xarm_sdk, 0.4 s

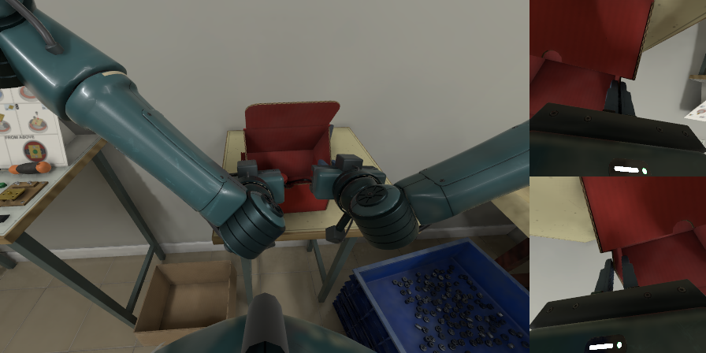R 468 -134 121, 93 4 -36, -2 100 4, 15. L 454 37 116, 92 11 -38, -12 99 -2, 2. Base. Head 0 41. Camera 114 0 400, 75 0 -66, 0 -100 0
right.set_servo_cartesian([467.7, -134.4, 121.2, 174.0, 68.6, 175.8])
right.set_gripper_position(118)
left.set_servo_cartesian([454.5, 36.6, 115.6, -177.3, 67.6, -170.4])
left.set_gripper_position(17)
base.move(0.0, 0.0, 0.0)
head.move(0.1, 41.2)

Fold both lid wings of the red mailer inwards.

right.set_servo_cartesian([458.9, -135.4, 134.7, 176.1, 63.3, 177.7])
left.set_servo_cartesian([453.9, 36.3, 115.8, -177.3, 67.6, -170.5])
left.set_gripper_position(1)
base.move(0.1, 0.0, 0.0)
